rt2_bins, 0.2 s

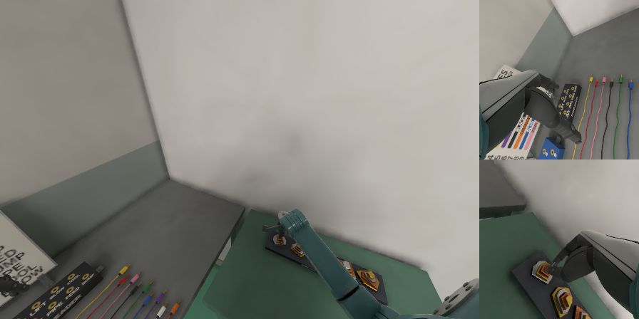R 430 -384 78, 0 -1 -100, 80 -60 1, 2, tips 16 34 124, 17 57 125, 6 45 63. L 408 341 257, 0 0 -100, -100 0 0, 96, tips 15 12 123, 21 -106 124, 4 -106 125. Base. Head -25 30. Camera 108 -38 690, 79 -37 -50, -42 -91 0

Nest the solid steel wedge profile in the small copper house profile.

0 128 128 119 128 128 128 255 129 128 128 128 128 128 128 128 128 128 128 128 128 128 128 0 128 128 128 128 128 128 128 128 128 128 128 128 128 128
